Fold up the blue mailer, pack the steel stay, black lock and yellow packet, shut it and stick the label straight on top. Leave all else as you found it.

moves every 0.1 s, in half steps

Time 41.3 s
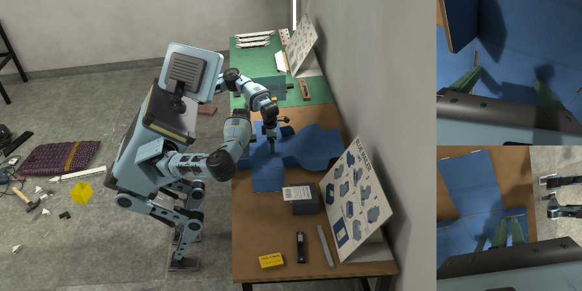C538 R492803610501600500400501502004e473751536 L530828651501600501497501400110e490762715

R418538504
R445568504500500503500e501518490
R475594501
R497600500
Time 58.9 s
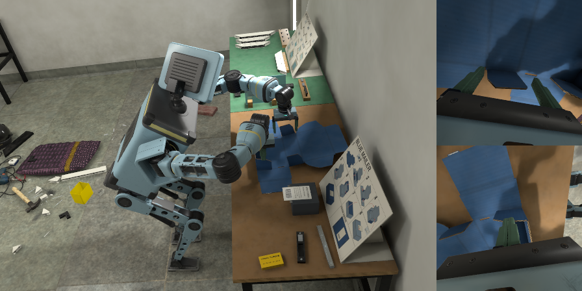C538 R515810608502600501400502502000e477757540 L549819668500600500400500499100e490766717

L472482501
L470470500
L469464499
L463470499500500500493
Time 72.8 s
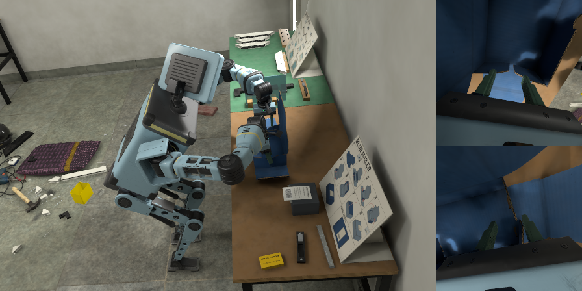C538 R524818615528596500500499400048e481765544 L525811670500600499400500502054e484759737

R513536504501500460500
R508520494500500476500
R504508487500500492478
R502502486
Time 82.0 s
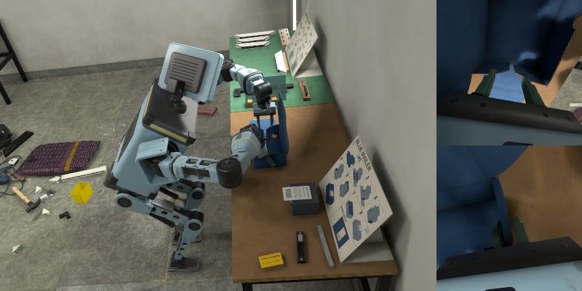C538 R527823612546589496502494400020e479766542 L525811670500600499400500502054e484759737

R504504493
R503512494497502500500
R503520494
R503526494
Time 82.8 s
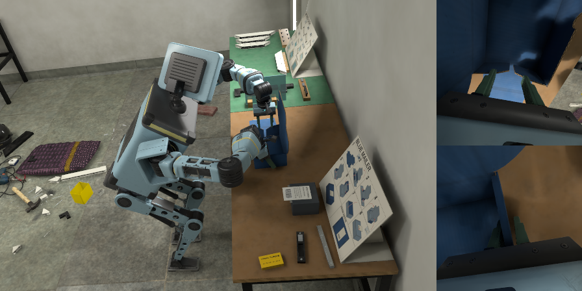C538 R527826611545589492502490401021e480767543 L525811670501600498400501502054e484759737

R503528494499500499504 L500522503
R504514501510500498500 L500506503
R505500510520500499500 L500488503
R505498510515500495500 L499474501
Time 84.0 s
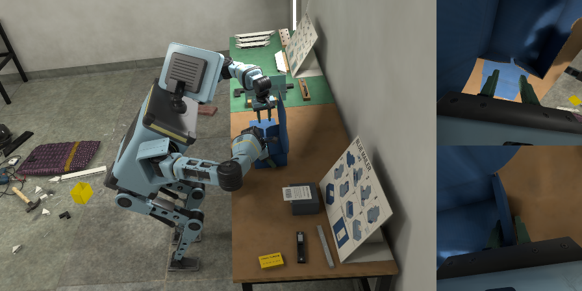C538 R528825613545589501502500400025e479769540 L524804676500600500402500480035e481756740

L485494564500424500465e469488553
L482498565500424503500e467496554
L482500567500426503500e464498554
L487508574500426500500e460500556
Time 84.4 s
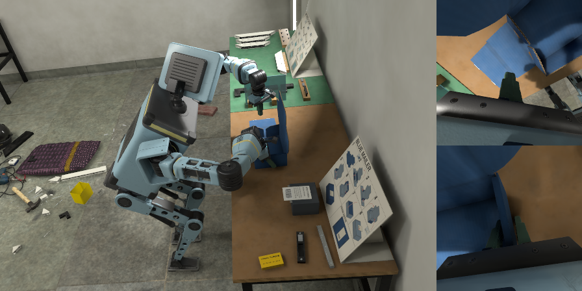C538 R528825613545589501502500400025e479768540 L520803690500600500428500431000e474754752

L494514578500424500500
L504522582499424501500
L511530583500426503500
L512546576501434501500
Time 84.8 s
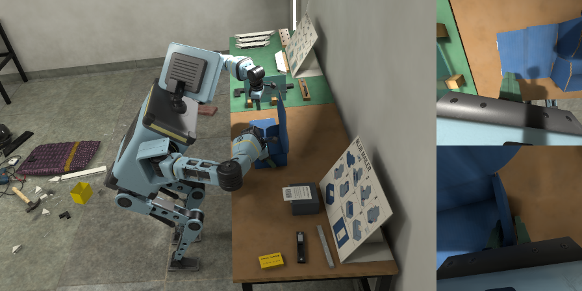C538 R528825613545589501502500400025e479769540 L520808707500600499476499403000e466757763

L512556562500446500500e477520528
L507540536500470500500
hold
hold
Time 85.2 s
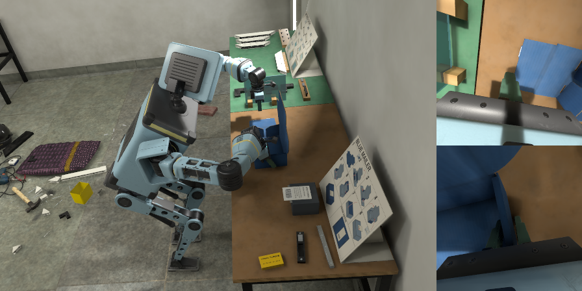C538 R528825613545589501502500400025e479768540 L521816716500600500502500400000e463760767

hold
L500500500500500500500
hold
hold
Le500480494
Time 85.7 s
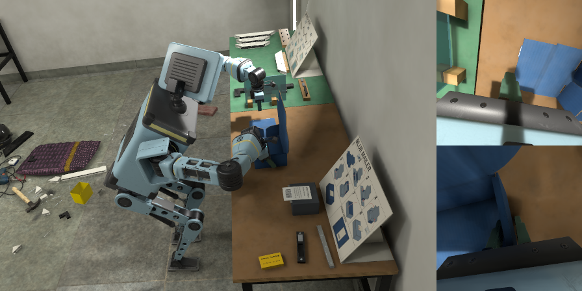C538 R528825613545589501502500400025e479768540 L521816716500600500502500400000e463760767

Le497464492
R500504500 Le497458489
Le497462489
Le497464489
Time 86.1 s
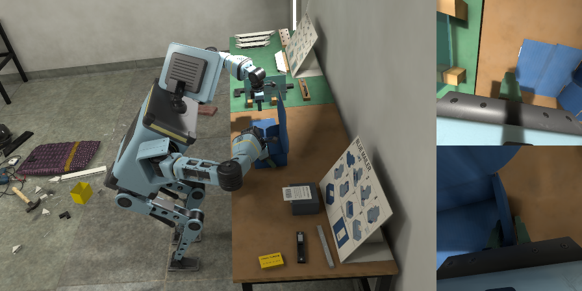C538 R528825613545589501502500400025e479769540 L521816716500600500502500400000e462752765

Le496462486
hold
hold
hold
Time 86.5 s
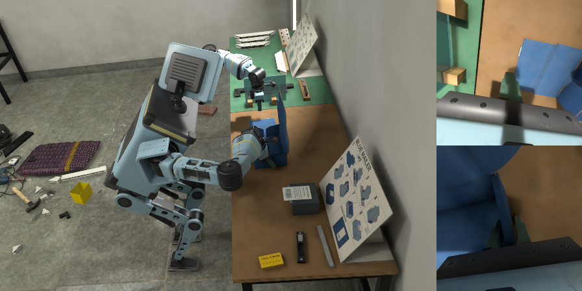C538 R528825613545589501502500400025e479769540 L521816716500600500502500400000e461747763

L500530497
L500556497e510542509
L501558499e511552512
L501542499e506544511
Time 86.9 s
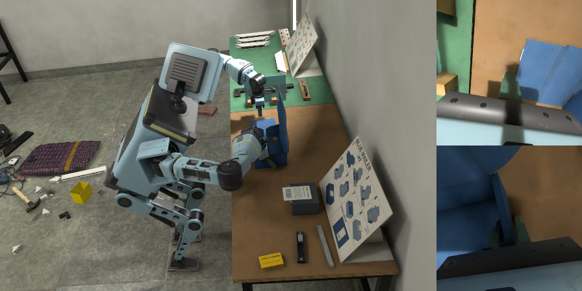C538 R528825613545589501502500400025e479769540 L521825716500600500502500400000e463754764

L500532497e506534505
Re501496501 L501530499e506524505
L500518500e502518504
Le503508500
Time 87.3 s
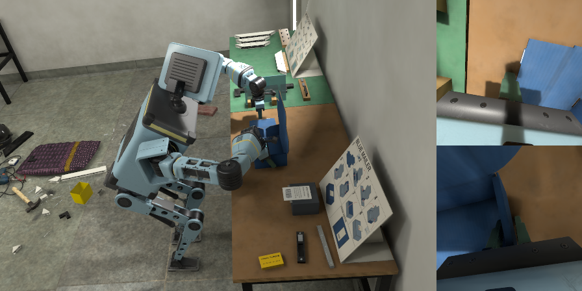C538 R527825613545589501502500400025e479768540 L521829715500600500502500400000e464759765

hold
hold
L498508490
L495504485500498500500
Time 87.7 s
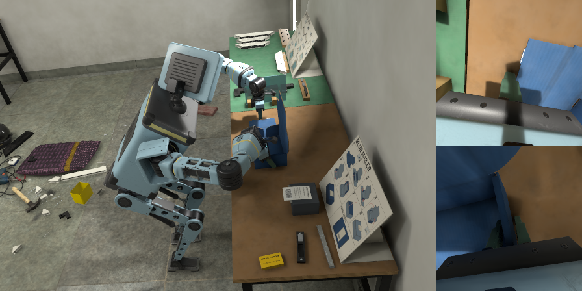C538 R527825613545589501502500400025e479768540 L521829715500600500502500400000e464760765

L496498483
L497492489
L500480494
L500472494
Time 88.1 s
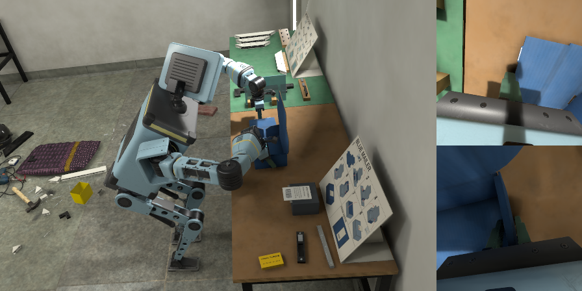C538 R527825613545589501502500400025e479768540 L520826713500600500502500400000e465759765

L502466491
L502460489
L500458482e502474489
L500462476
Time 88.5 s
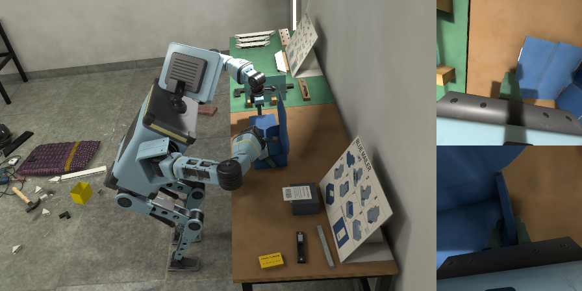C538 R527825613545589501502500400025e479768540 L521818710500600501503501400000e465755763

L501462472
L501464466e512492484
L502472462e518504484
L501484463
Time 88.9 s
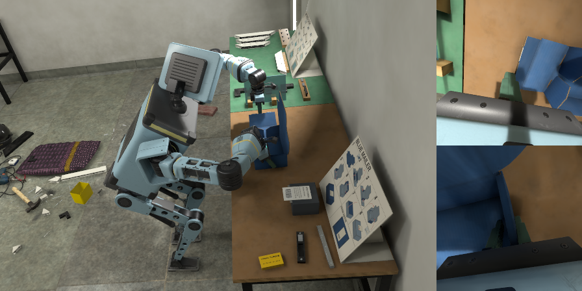C538 R527825613545589501502500400025e479768540 L521811704500600501503501400000e467753760

L501502463
L501522463
L501538463
L501540466
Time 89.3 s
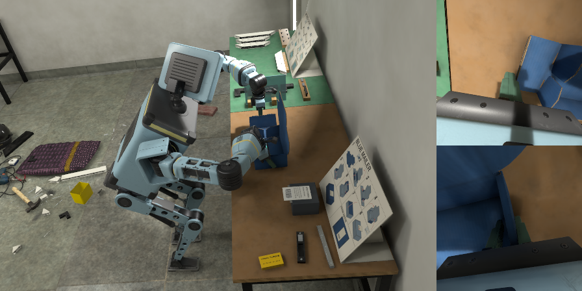C538 R527825613545589501502500400025e479768540 L521816696500600500503500400000e471754756

L501512466
L501482469
L501466463
L502460453e513476468
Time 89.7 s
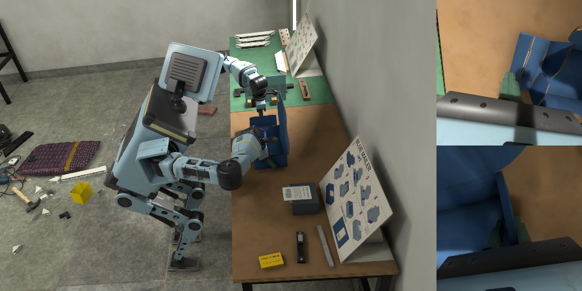C538 R527825613545589501502500400025e479768540 L521812689500600501503501400000e474753751

L501466442e515472460
L501474442497500500528
L502484448
L502494459500500500540
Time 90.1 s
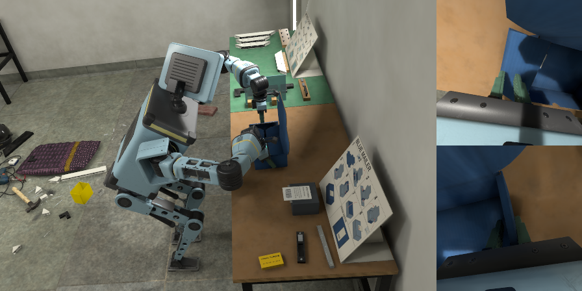C538 R527825613545589501502500400025e479768540 L521807678500600500503500400027e478749743

L503504467500500500532
L501512472500500500532
L500516479
L502518486500500497500
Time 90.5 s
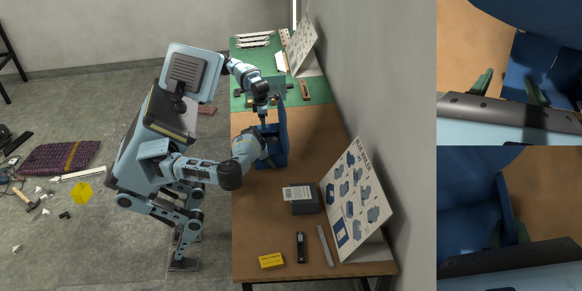C538 R527825613545589501501500400025e479768540 L521809672500600500503500400066e480749738

L509530487499500483500
L516544485500500467492
L518552486502500459500e497500506
R501506501 L518558492504500457483e500500500
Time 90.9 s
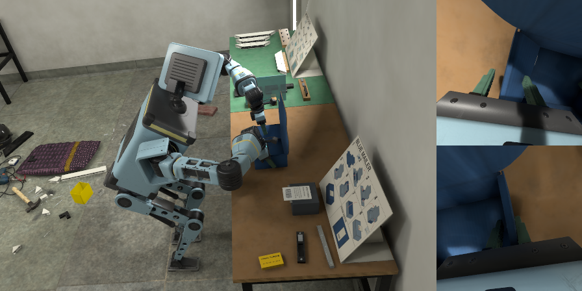C538 R527825613545589501501500400025e479768540 L524818669524597501502500400052e480750738

L517548494501500457500e500500500
L514538499501500460500e501506501
L508524510500500476500
L504510517500500492478
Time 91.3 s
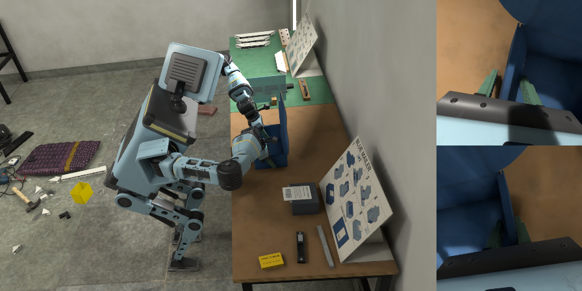C538 R527825613545589501502500400025e479768540 L526824670545589500502499400042e480751739

L502502515
L501500514503498500464
hold
L502502507
